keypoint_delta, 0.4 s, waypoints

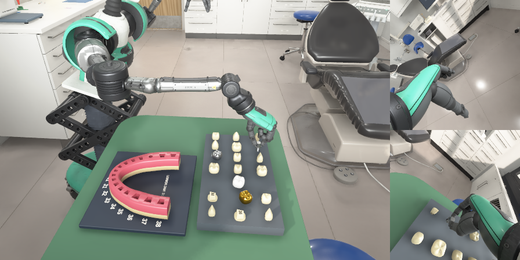R 199 524 730, 0 100 0, 100 0 -9, 3, tips 15 32 124, 16 56 125, 6 44 68, -10 40 60, -21 40 55. L 8 305 1630, 0 100 0, -99 0 11, 96, tips 15 12 123, 21 -106 124, 4 -106 125, -13 -107 122, -28 -104 102. Base. Camera 584, 0 55 84, 100 1 0

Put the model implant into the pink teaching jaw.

R470460490505500495495500505t502516495i503485494m500500496r500501497l500501498 L500499500500500500500501500 B500500500
